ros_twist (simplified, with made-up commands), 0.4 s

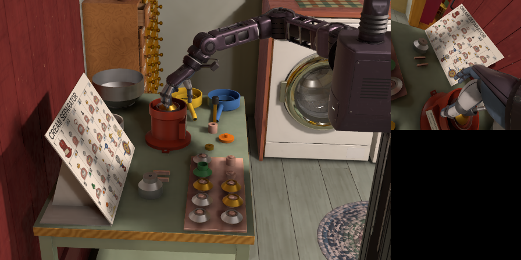R 543 -282 162, 2 -1 -100, 86 50 1, 68, tips 12 -1 105, 20 80 105, 5 80 105, -8 34 52, -18 33 48. Base. Camera 418 1341 892, 4 -89 -45, -100 -5 2

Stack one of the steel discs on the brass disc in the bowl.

twist: {linear: {x: -0.114, y: 0.133, z: -0.149}, angular: {x: 0.00, y: 0.00, z: 0.00}}
gripper: {position: 0.068}
thumb: {thumb_x: 0.000, thumb_y: 0.000, thumb_z: 0.000}
index: {index_x: 0.000, index_y: 0.000, index_z: 0.000}
middle: {middle_x: 0.000, middle_y: 0.000, middle_z: 0.000}
ring: {ring_x: 0.000, ring_y: -0.002, ring_z: 0.004}
little: {little_x: 0.000, little_y: -0.002, little_z: 0.005}
cmd_vel: {linear: {x: 0.000, y: 0.000}, angular: {z: 0.000}}
